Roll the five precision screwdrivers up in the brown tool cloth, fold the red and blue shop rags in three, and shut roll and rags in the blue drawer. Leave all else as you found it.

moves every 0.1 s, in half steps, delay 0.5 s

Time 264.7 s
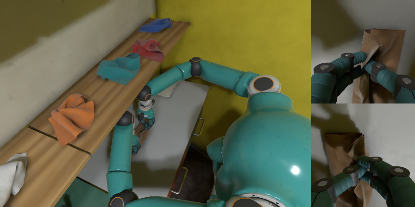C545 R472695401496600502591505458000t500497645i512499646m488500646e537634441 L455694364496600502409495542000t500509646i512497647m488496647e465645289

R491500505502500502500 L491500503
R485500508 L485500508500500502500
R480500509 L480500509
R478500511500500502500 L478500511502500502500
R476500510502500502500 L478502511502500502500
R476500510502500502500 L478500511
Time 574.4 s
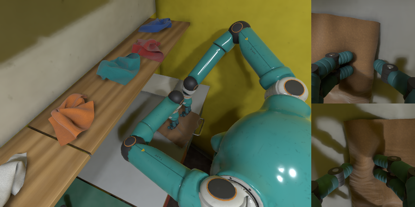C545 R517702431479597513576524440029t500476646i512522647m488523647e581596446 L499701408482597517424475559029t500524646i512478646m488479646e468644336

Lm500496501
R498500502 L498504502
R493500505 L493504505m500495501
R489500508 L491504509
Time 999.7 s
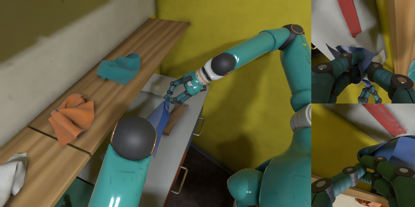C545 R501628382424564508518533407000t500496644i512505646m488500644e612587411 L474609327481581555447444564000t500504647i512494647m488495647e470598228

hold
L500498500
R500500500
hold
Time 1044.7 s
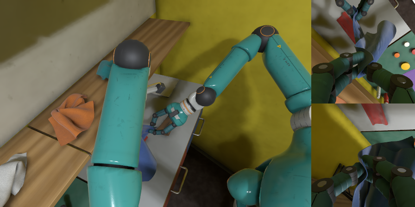C545 R484645359417554485544547424000t500494646i512505648m488504647e589585408 L474606339486598517531521407000t500503646i512495647m488494648e482577260

R514494504514498488500e498456475 L504516486497512506500
R512492504516500488500 L504516486497512506500
R513494506516500488500 L506516487497510508500
R513494506516498488500 L506516487499510508500
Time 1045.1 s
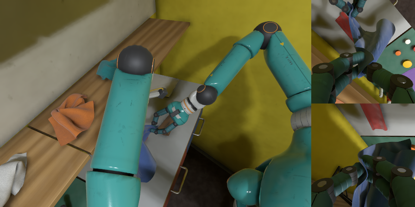C545 R486644360420559489547550428000t500494646i512505648m488504647e589580406 L475608337484597517526521406000t500503646i512495647m488494648e480578257

R513494506514498488500 L506518487499512506500
R512494504514500490500 L504518486497512506500
R512494504514500490500 L504518486497510506500
R513496506514498488500 L504518486497510506500
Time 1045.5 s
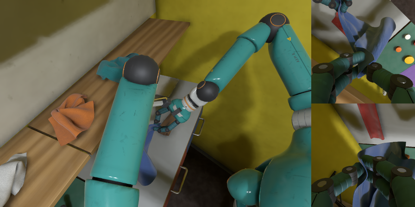C545 R489643361425566495552554434000t500494646i512504648m488504648e589571401 L476612334481597517517520403000t500503646i512495647m488494648e478580254

R513494506514498488500 L506516487497512506500
R514494504512496490500 L508518489497512508500
R514494502506496489500 L510522489499512508500
R514494502504494488500 L510524487499512508500
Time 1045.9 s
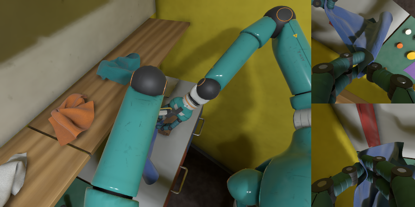C545 R492642363431572502557556440000t500494646i512504648m488504648e589565397 L477615331478596517508519402000t500503646i512495647m488494648e477581251

R514492502504494488500 L508522487499510508500
R514492502504494488500e508498501 L508522487497510508500
R514494502502494488500e507504505 L510524487497512508500
R514494502502494488500e505504505 L510524489499512508500
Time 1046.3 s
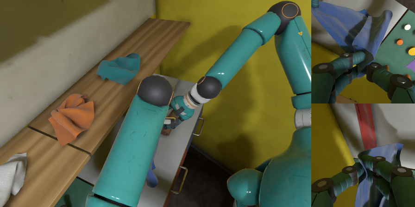C545 R495641364437577508563557447000t500494646i512504647m488504648e589561394 L478619328475595517499517402000t500503646i512495647m488494648e476582248

R514494502504494488500 L508524489499512508500
R514492502504494488500 L508522487499512508500
R516494501504494488500 L510522485497512508500
R516496503504496486500 L510524487497510508500
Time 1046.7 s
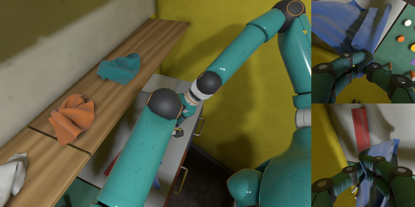C545 R498639364443582508570553451000t500494646i512504647m488504648e590560393 L480624326471594518490516402000t500503646i512495647m488494648e475584246

R514494504504496486500 L508524487499510508500
R514494504504494488500 L506524485499512508500
R514494502502494490500 L506522485497510508500
R510496504501498492500 L504514490497506504500
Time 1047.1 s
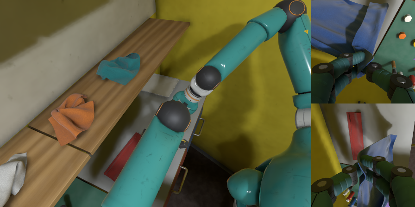C545 R501638364450586507576547456000t500494646i512504647m488504648e592560393 L482629324467592520479514403000t500502646i512495647m488493648e474586243

hold
hold
hold
hold
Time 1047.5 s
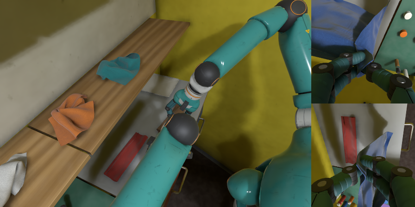C545 R504637364458590507582541460000t500494646i512504647m488504648e592559393 L485634321464590523470512405000t500502646i512495647m488492648e473588241

hold
hold
hold
hold
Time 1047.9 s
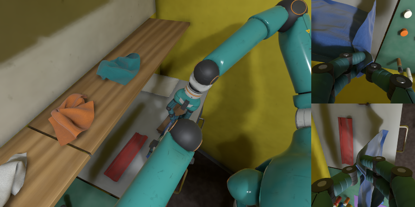C545 R505636364461592507584538462000t500494646i512504647m488504648e591559393 L485636320463590524467511406000t500502646i512495647m488492648e472588241

hold
hold
hold
hold
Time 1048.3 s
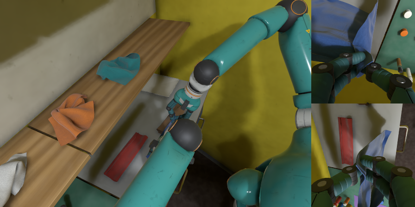C545 R505636364461592507584538462000t500494646i512504647m488504648e591559393 L485636320463590524467511406000t500502646i512495647m488492649e472588241

hold
hold
hold
hold
